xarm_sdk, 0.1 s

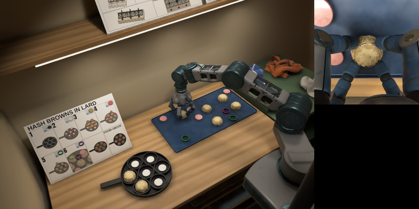R 671 156 36, 0 0 -100, 71 71 0, 44, tips 0 -31 157, 31 0 157, 0 32 157, -31 0 156. Base. Camera -227 685 1024, 69 -30 -66, -47 -88 -9
arm.set_servo_cartesian([671.3, 156.1, 36.3, -180.0, 0.0, 135.1])
arm.set_gripper_position(231)
arm.move_thumb(0.0, -31.1, 156.5)
arm.move_index(31.3, 0.0, 156.9)
arm.move_middle(0.0, 31.6, 157.0)
arm.move_ring(-30.9, 0.0, 156.5)
base.move(0.0, 0.0, 0.0)

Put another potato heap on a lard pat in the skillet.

arm.set_servo_cartesian([669.1, 158.4, 55.2, -179.9, 0.0, 135.1])
arm.set_gripper_position(154)
arm.move_thumb(0.0, -24.0, 153.9)
arm.move_index(18.9, 0.0, 152.0)
arm.move_middle(0.0, 17.9, 151.8)
arm.move_ring(-19.4, 0.0, 152.3)
